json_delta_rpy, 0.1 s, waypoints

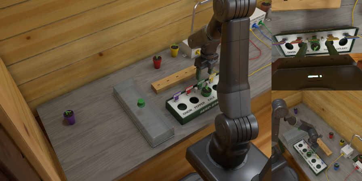R 428 -187 143, 0 0 -100, 2 -100 0, 68. Base. Camera -254 555 1077, 61 -31 -73, -51 -86 -6

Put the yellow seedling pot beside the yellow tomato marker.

{"arm": {"position": {"x": 75.5, "y": -16.2, "z": -5.7}, "rotation": {"roll": 0.2, "pitch": -0.1, "yaw": -0.4}}, "base": {"forward": 0.2, "left": 0.4, "turn_left": 0.0}}
